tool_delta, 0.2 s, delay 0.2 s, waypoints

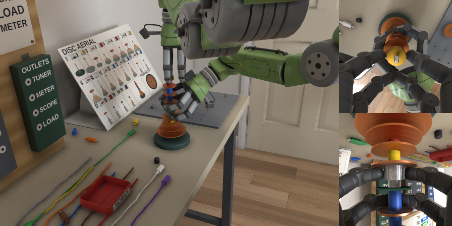R -31 415 860, -81 51 -29, 33 0 -94, 23, tips 19 -21 130, 18 18 131, -18 10 128, -18 -11 128. L 5 309 865, 0 100 0, 10 0 100, 26, tips 19 21 147, 18 -21 147, -18 -8 147, -18 6 147. Base. Camera 520, -2 44 90, 100 4 0

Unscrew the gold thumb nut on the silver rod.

R499500500500500501497t500500501i500498500m500501500r500500500 L501496501500500531484t500490497i500512496m500509495r500490495 B500500500
